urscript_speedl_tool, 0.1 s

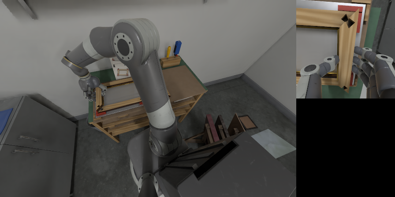R -356 579 419, 0 100 0, -95 0 -31, 33, tips 0 -28 176, 30 29 178, 0 28 179, -30 28 178. Base. Head -29 56. Camera 664, 0 83 56, 100 0 0

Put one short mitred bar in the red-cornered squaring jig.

speedl(in_tool([-0.001, 0.005, 0.046, 0.00, 0.00, 0.00]), a=5)
rq_move(224)
set_thumb([0.000, 0.000, 0.000])
set_index([0.000, 0.000, 0.000])
set_middle([0.000, 0.000, 0.000])
set_ring([0.000, 0.000, 0.000])
set_base([0.000, 0.000, 0.00])
set_head([0.00, 0.00])
